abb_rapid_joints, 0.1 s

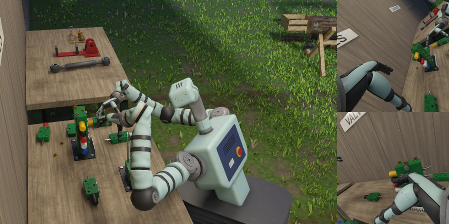R joints 99 21 -16 69 123 -93 64, 611 99 189, -64 65 -41, 72 70 0, 81, tips 13 -11 103, 20 89 104, 5 89 106. L joints 151 119 -57 120 142 -119 77, 422 362 318, 33 0 -94, -94 1 -33, 81, tips 13 10 103, 18 -89 104, 3 -90 105. Torso joints 40. Base. Camera -336 1389 1157, 38 -77 -51, -88 -47 4
T_ROB_R: MoveAbsJ [99.5,21.2,-15.9,69.1,122.5,-92.5,63.6], vmax, fine, tool0;
T_ROB_R: g_MoveTo 80.6;
T_ROB_R: Set_thumb [12.7,-10.6,103.1];
T_ROB_R: Set_index [19.9,89.0,104.3];
T_ROB_R: Set_middle [4.9,89.5,105.5];
T_ROB_L: MoveAbsJ [150.6,119.5,-56.6,120.2,141.8,-118.8,76.9], vmax, fine, tool0;
T_ROB_L: g_MoveTo 80.6;
T_ROB_L: Set_thumb [12.7,10.3,103.3];
T_ROB_L: Set_index [17.8,-89.0,104.3];
T_ROB_L: Set_middle [3.4,-89.5,105.2];
Set_torso [40.3];
Set_base [0.0,0.0,0.0];

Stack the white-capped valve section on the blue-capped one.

T_ROB_R: MoveAbsJ [99.4,21.3,-16.0,70.1,122.3,-92.3,64.2], vmax, fine, tool0;
T_ROB_R: Set_thumb [13.1,-10.7,103.3];
T_ROB_R: Set_index [20.0,89.2,104.4];
T_ROB_R: Set_middle [4.9,89.7,105.5];
T_ROB_L: MoveAbsJ [150.9,119.9,-56.2,120.3,142.5,-119.2,77.0], vmax, fine, tool0;
Set_base [23.4,-10.1,-0.1];
